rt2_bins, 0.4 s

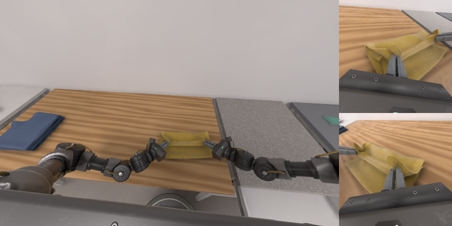R 478 -190 185, 60 67 -44, 75 -67 0, 6. L 452 53 184, 72 -53 -44, -59 -80 0, 3. Base. Head 5 48. Camera 129 7 829, 67 6 -74, 9 -100 0

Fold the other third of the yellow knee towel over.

0 125 127 123 132 125 134 238 124 129 123 125 124 122 255 128 128 128 128 128
